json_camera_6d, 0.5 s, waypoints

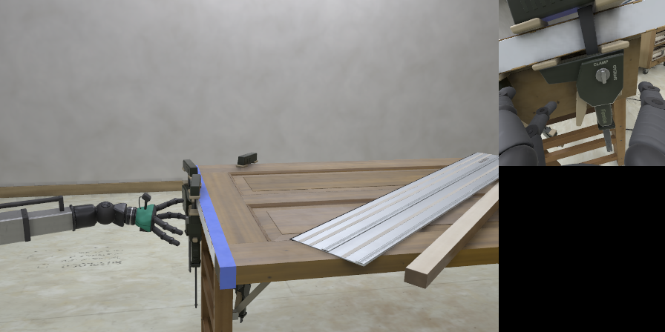R -220 182 1545, 98 12 14, 7 46 -88, 126, tips 18 -98 131, 18 89 139, -18 97 134, -18 -51 150. Camera 1254, 2 -97 -26
{"arm": {"position": [-0.220, 0.182, 1.545], "rotation": [0.174, -0.879, -0.445, 0.066, 0.461, -0.885], "gripper": 0.126, "thumb": [0.018, -0.098, 0.131], "index": [0.018, 0.089, 0.139], "middle": [-0.018, 0.097, 0.134], "ring": [-0.018, -0.051, 0.150]}}

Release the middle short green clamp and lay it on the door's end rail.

{"arm": {"position": [-0.176, 0.184, 1.542], "rotation": [0.172, -0.879, -0.446, 0.061, 0.461, -0.885], "gripper": 0.126, "thumb": [0.018, -0.099, 0.131], "index": [0.018, 0.089, 0.139], "middle": [-0.018, 0.096, 0.134], "ring": [-0.018, -0.040, 0.147]}}
